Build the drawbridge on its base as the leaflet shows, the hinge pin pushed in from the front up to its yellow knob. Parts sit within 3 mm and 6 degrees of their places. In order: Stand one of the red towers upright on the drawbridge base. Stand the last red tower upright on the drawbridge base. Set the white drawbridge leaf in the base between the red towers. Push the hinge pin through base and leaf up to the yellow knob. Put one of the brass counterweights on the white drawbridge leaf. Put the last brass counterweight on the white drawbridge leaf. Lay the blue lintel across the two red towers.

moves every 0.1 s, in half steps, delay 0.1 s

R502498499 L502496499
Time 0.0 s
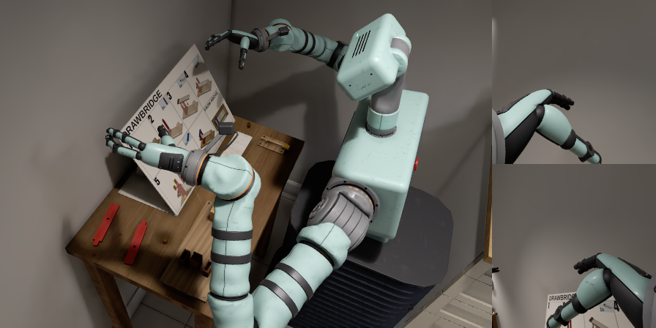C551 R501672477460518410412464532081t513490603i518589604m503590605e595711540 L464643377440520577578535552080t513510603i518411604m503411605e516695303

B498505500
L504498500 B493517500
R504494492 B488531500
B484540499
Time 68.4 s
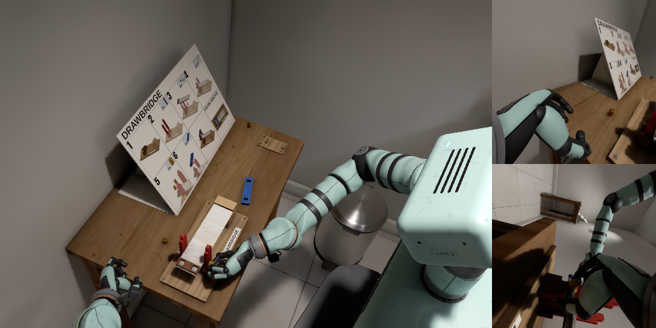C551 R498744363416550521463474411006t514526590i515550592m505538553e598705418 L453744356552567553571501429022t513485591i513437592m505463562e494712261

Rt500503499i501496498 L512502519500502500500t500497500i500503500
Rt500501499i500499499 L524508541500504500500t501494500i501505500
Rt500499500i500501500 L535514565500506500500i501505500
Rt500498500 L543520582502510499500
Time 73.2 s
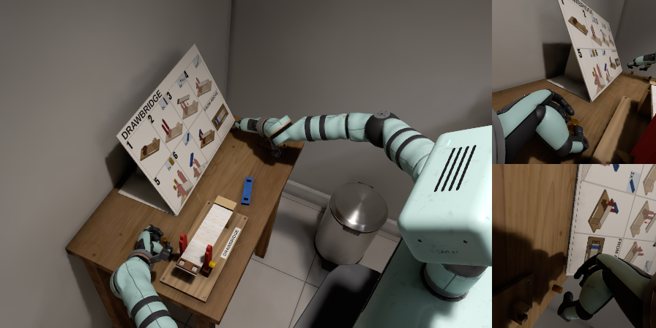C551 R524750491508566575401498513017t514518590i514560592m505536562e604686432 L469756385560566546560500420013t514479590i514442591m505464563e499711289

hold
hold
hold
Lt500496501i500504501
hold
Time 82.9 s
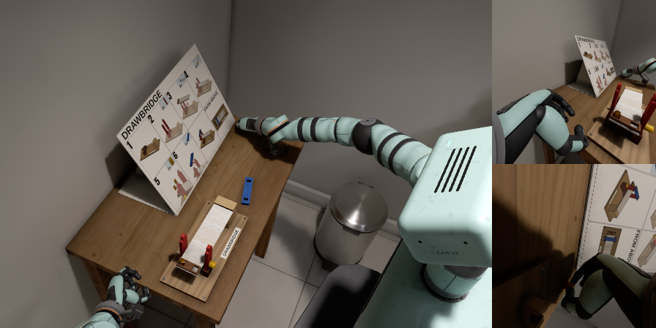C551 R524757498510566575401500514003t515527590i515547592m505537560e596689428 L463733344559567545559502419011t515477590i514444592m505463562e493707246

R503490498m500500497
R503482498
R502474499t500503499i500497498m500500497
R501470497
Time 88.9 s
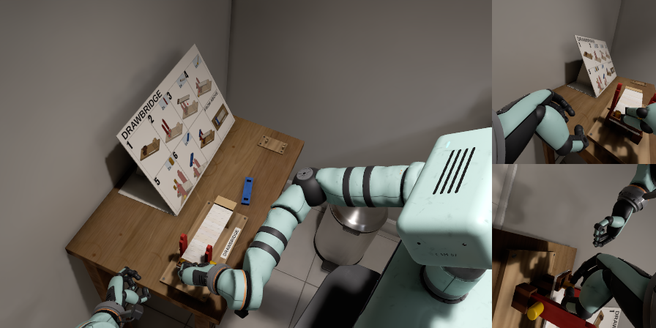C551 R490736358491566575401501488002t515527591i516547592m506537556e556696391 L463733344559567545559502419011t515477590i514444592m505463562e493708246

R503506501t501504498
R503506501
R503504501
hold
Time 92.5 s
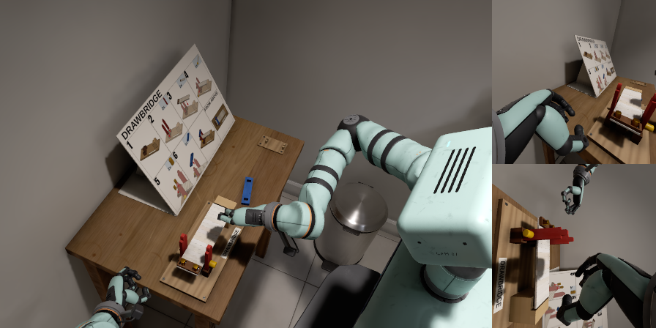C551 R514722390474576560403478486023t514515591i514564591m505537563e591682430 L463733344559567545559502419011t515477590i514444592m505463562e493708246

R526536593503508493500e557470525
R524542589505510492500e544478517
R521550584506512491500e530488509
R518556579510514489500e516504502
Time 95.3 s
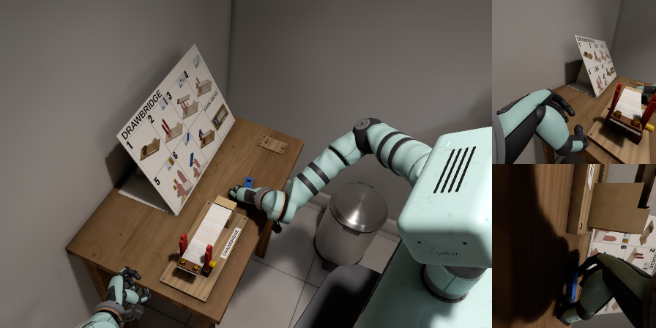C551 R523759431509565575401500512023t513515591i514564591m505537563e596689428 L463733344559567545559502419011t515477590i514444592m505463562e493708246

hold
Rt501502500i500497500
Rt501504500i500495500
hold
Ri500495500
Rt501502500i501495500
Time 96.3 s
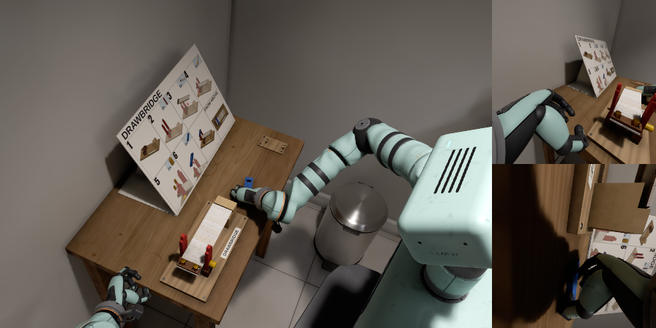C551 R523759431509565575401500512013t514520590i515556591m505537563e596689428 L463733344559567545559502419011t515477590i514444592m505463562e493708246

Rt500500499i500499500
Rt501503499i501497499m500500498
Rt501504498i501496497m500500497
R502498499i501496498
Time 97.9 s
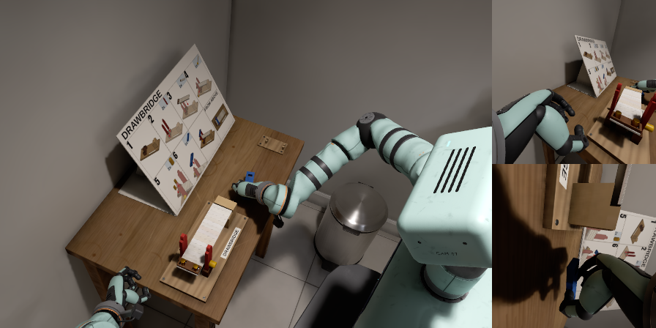C551 R523751430507565575400500509011t514522590i514555592m506537556e597685431 L463733344559567545559502419011t515477590i514444592m505463562e493708246

R499466491499478503500e511464517
R498458482501472502500
R492454472501468502500
R486452464498466501500t500502499i501496498m500500501
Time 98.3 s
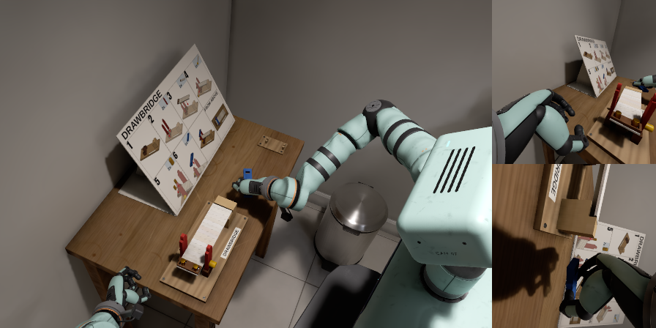C551 R521743427491565575401499489011t514522590i514555592m506537556e600676435 L463733344559567545559502419011t515477590i514444592m505463562e493708246

R482454454498464501500
R477456446499464503500
R471456440499466503500t500503499i501495498m500500499e481468503
R469456437500466500500i501494498m500501498e471468500
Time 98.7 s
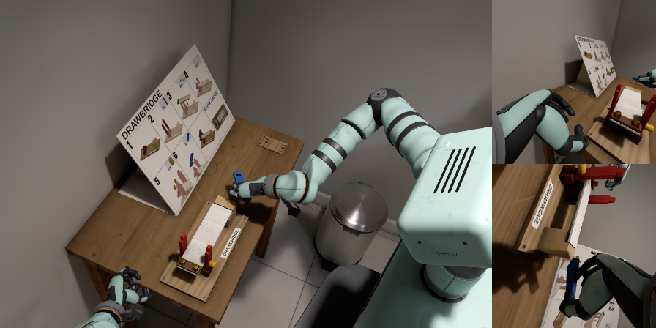C551 R515733415470566569407497463011t514522591i515555591m506537556e599669436 L463733344559567545559502419011t515477590i514444592m505463562e493708246

R467460431500466500500i501495498e467472497
R464462426498466501500t499502499
R462462422498466501500t499501499i500496499
R461466421500466500500m500499501
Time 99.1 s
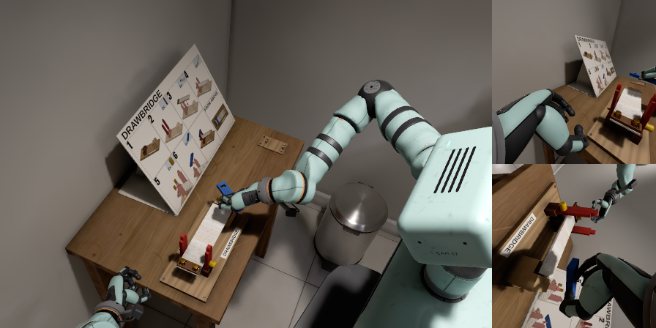C551 R506725398453566559420497440011t514522591i515555592m506538555e591664435 L463733344559567545559502419011t515477590i514444592m505463562e493708246

R459470422500464500500t500501499e446474482
R459472422500464500500t500502499i501495498e444472479
R462478422500466500500t500503499e444478476
R461484425500466500500t500502499m500501499
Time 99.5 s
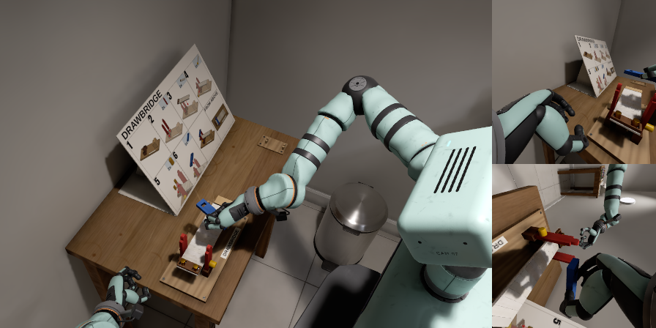C551 R496720380439565545439498421011t514522591i515555592m506537556e579658430 L463733344559567545559502419011t515477590i514444592m505463562e493708246

R464492433502466499500i500496498
R472500445502468499500
R485508465500476500500i501495498
R494512483500484500500t500503499
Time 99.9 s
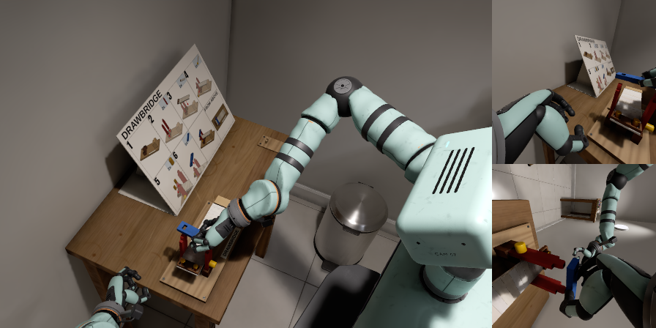C551 R489720367431565531459499409011t514522591i514555592m506538555e570657426 L463733344559567545559502419011t515477590i514444592m505463562e493708246

R501508494500490500500t500501499i501496498
Rm500499501
R503496501
Rm500500502
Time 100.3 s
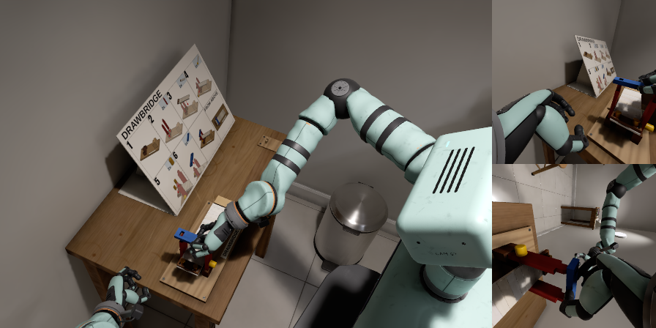C551 R489722367430565528463499407011t514522591i515555592m506537555e570657425 L463733344559567545559502419011t515477590i514444592m505463562e493708246

Rm500500501
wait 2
R504498502500502500500
R505500504501504502500
hold
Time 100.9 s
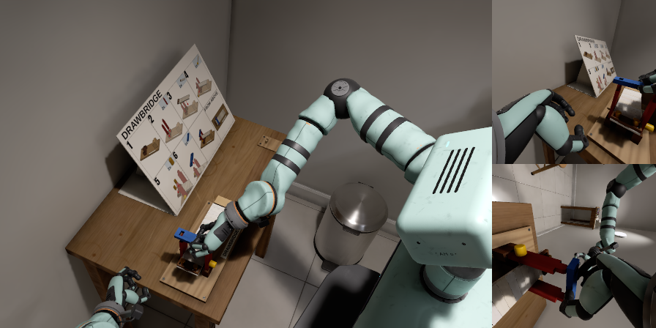C551 R489722367430565529462500408011t514522591i515555592m506537556e570658425 L463733344559567545559502419011t515477590i514444592m505463562e493708246

R503500501500502500500
R503504501
R503508501
R503510501
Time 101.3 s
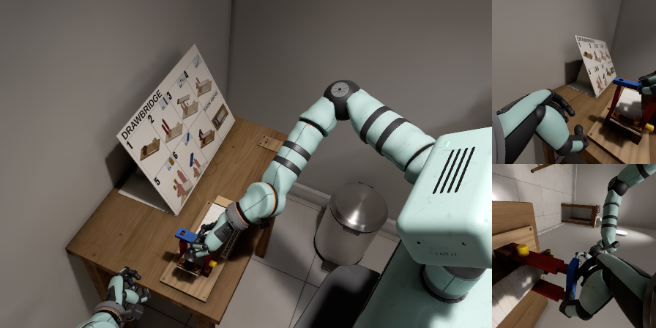C551 R489723367430565530460500408011t514522591i515555592m506537556e570659425 L463733344559567545559502419011t515477590i514444592m505463562e493708246

R502510499
R502508499
R503506501
R504504500
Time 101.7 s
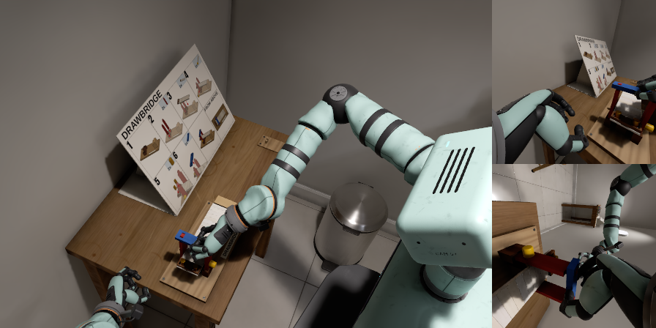C551 R489726367430565530460500408011t514522591i515555592m506537556e570662425 L463733344559567545559502419011t515477590i514444592m505463562e493708246

hold
hold
hold
hold
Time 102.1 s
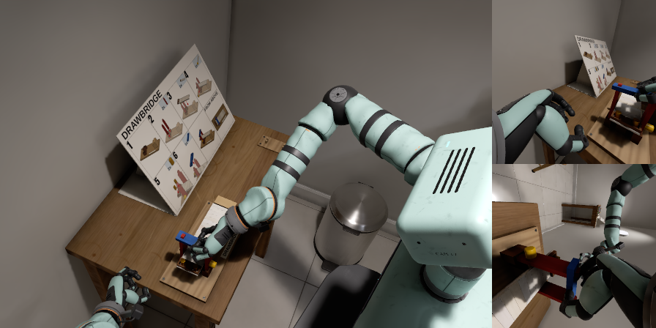C551 R489726367430565530460500408011t514522591i515555591m506537556e570662425 L463733344559567545559502419011t515477590i514444592m505463562e493708246

hold
hold
hold
hold
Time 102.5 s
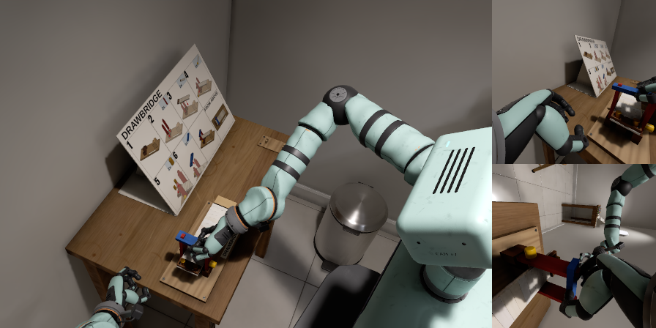C551 R489726367430565530460500408011t514522591i515555591m506537556e570662425 L463733344559567545559502419011t515477590i514444592m505463562e493708246

hold
hold
hold
hold
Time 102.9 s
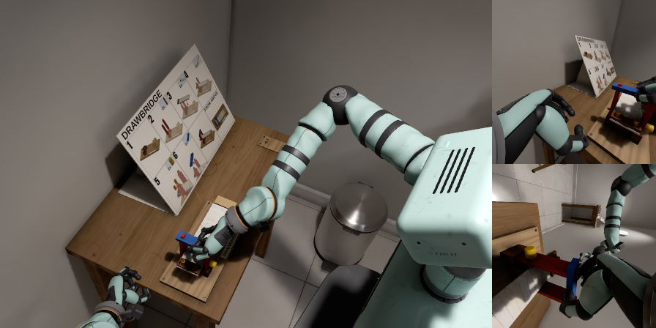C551 R489726367430565530460500408011t514522591i515555591m506537556e570662425 L463733344559567545559502419011t515477590i514444592m505463562e493708246

hold
hold
hold
hold
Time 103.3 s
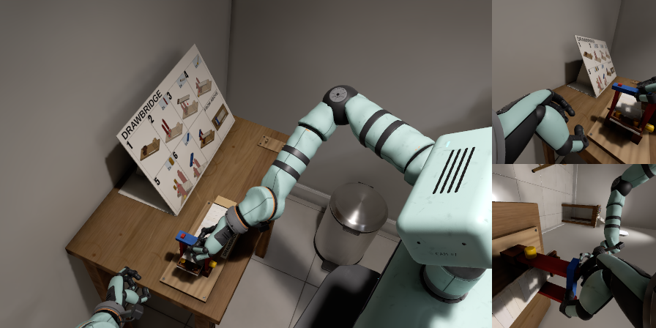C551 R489726367430565530460500408011t514522591i515555591m506537556e570662425 L463733344559567545559502419011t515477590i514444592m505463562e493708246

hold
hold
hold
hold
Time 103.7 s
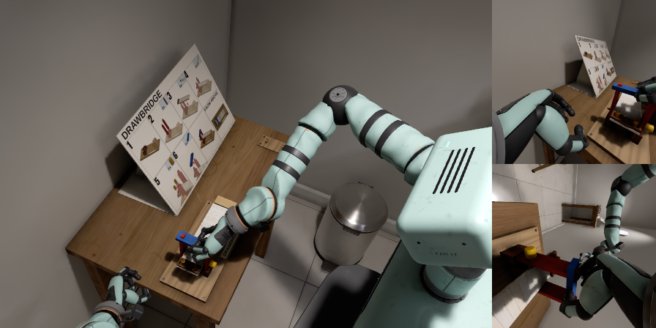C551 R489726367430565530460500408011t514522591i515555591m506537556e570662425 L463733344559567545559502419011t515477590i514444592m505463562e493708246

hold
hold
hold
hold
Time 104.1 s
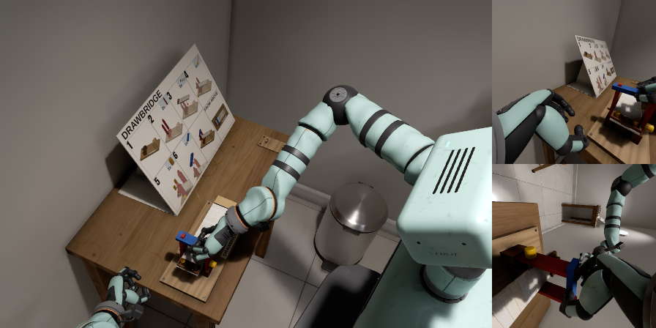C551 R489726367430565530460500408011t514522591i515555591m506537556e570662425 L463733344559567545559502419011t515477590i514444592m505463562e493708246

Rt500501500i500497499
Rt500501500i500499500
Rt500499500i500501500
Rt500498500i500501500
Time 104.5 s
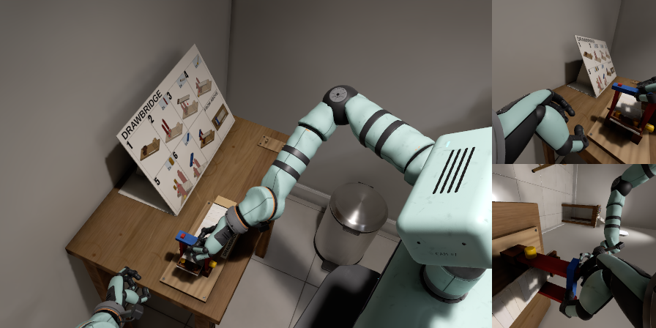C551 R489726367430565530460500408012t514522591i515555592m506537556e570662425 L463733344559567545559502419011t515477590i514444592m505463562e493708246

Rt500497500i500502500
Rt500497500i500503500
Rt499494500i499507500m500500501
Rt498490500i498512499m500500503
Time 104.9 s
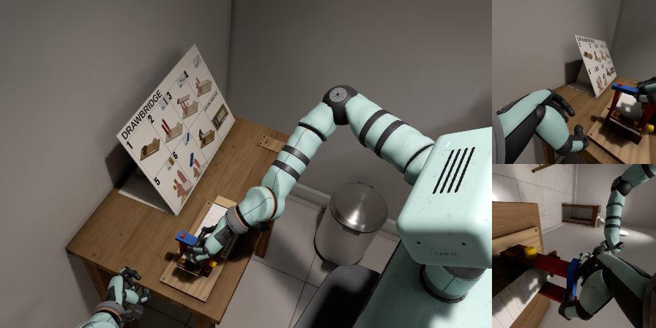C551 R489726367430565530460500408016t514519591i514558592m506537556e570662425 L463733344559567545559502419011t515477590i514444592m505463562e493708246

Rm500500504
Ri499506500m500500504
Rt501498500i500502500m500500503
hold
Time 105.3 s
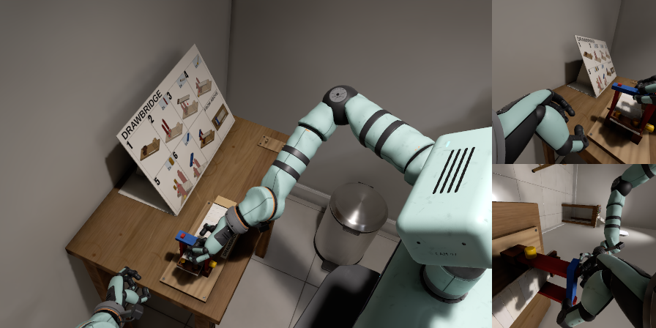C551 R489726367430565530460500408031t512510591i513569591m506537561e570662425 L463733344559567545559502419011t515477590i514444592m505463562e493708246

Rt501500500
hold
hold
hold
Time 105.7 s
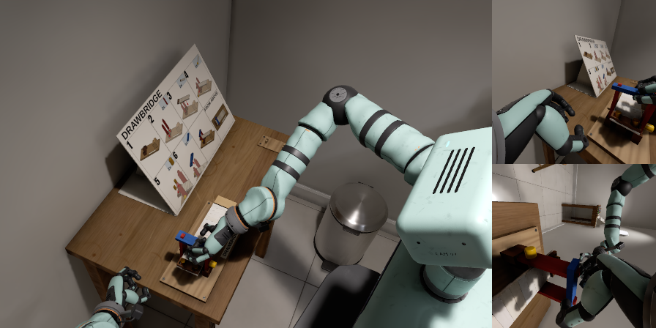C551 R489726367430565530460500408031t513509591i513569591m506537562e570662425 L463733344559567545559502419011t515477590i514444592m505463562e493708246

R504492500
R511476495
R523462492
R548454493
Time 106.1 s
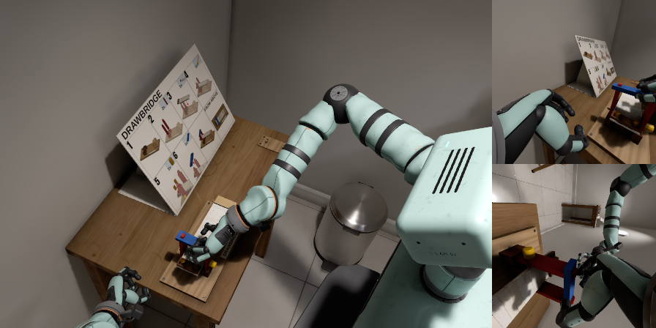C551 R491723367430565530460500408031t513509591i513569591m506537562e571659426 L463733344559567545559502419011t515477590i514444592m505463562e493708246

R571454495e537466524
R585460503501498502500e548470526
R588470508
R572478508
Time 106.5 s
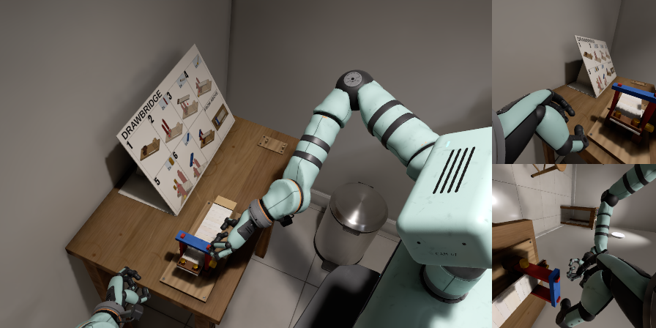C551 R506714366430565530461500408031t513509591i513569591m506537562e582653432 L463733344559567545559502419011t515477590i514444592m505463562e493708246

R548482505
R523490502
R507496500
hold
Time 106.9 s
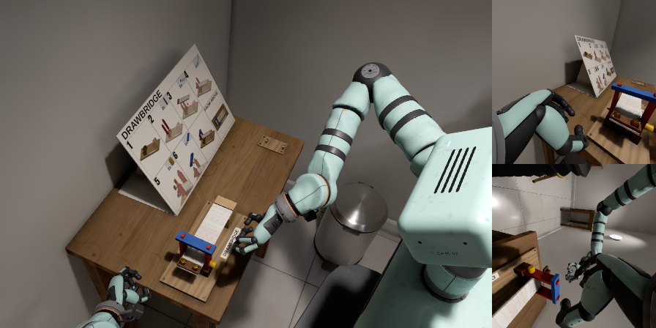C551 R515712367430565529461500408031t513509591i513569591m506537562e586651434 L463733344559567545559502419011t515477590i514444592m505463562e493708246

hold
hold
hold
hold
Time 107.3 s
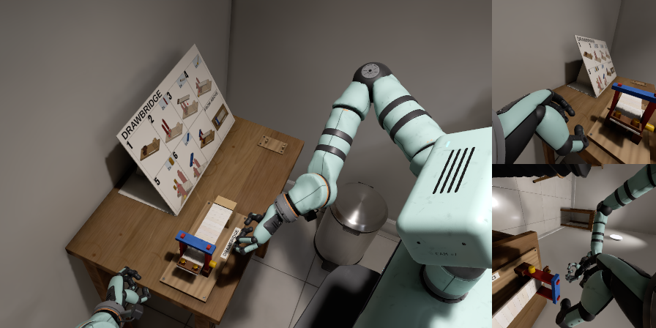C551 R515712367430565529461500408031t513509591i513569591m506537562e586651434 L463733344559567545559502419011t515477590i514444592m505463562e493708246

hold
hold
hold
hold
hold
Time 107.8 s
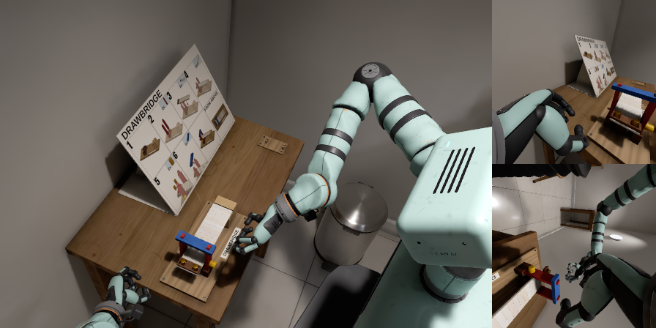C551 R515712367430565529461500408031t513509591i513569591m506537562e586651434 L463733344559567545559502419011t515477590i514444592m505463562e493708246

hold
hold
hold
hold
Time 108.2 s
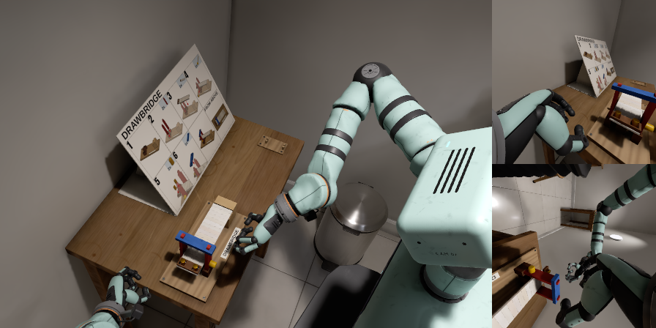C551 R515712367430565529461500408031t513509591i513569591m506537562e586651434 L463733344559567545559502419011t515477590i514444592m505463562e493708246

hold
hold
hold
hold
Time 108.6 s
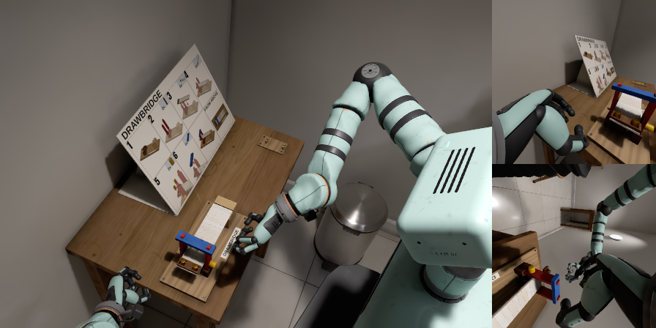C551 R515712367430565529461500408031t513509591i513569591m506537562e586651434 L463733344559567545559502419011t515477590i514444592m505463562e493708246

hold
hold
hold
hold
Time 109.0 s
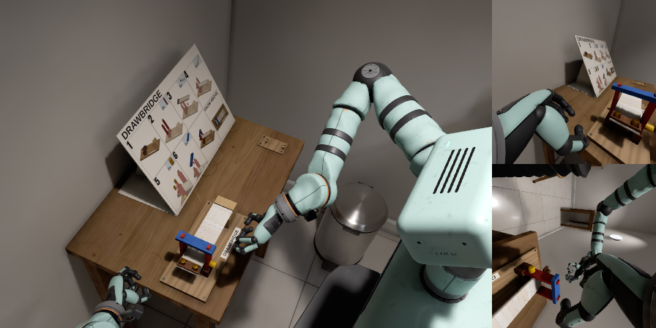C551 R515712367430565529461500408031t513509591i513569591m506537562e586651434 L463733344559567545559502419011t515477590i514444592m505463562e493708246

hold
hold
hold
hold
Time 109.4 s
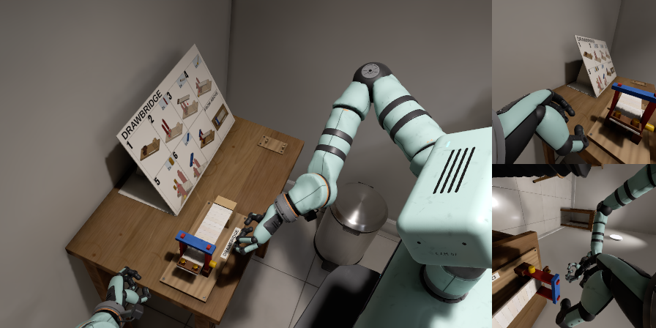C551 R515712367430565529461500408031t513509591i513569591m506537562e586651434 L463733344559567545559502419011t515477590i514444592m505463562e493708246

done
